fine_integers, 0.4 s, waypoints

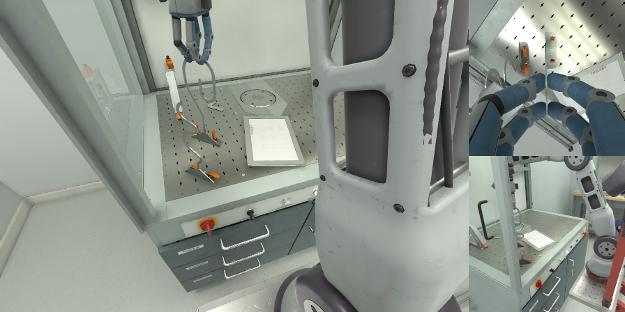R 836 92 355, 0 0 -100, 71 -70 0, 0, tips 18 -6 146, 18 7 146, -18 7 146, -18 -6 146. Camera 292 165 528, 68 -22 -70, -31 -95 0
83574,9163,35511,-28970,-12124,8,0,1832,-616,14593,1842,692,14604,-1842,675,14600,-1842,-636,14579

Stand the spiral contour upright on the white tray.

83529,-5518,35399,-29005,-12143,33,12,1832,987,13763,1842,-1584,13313,-1842,-1665,13278,-1842,1549,13322
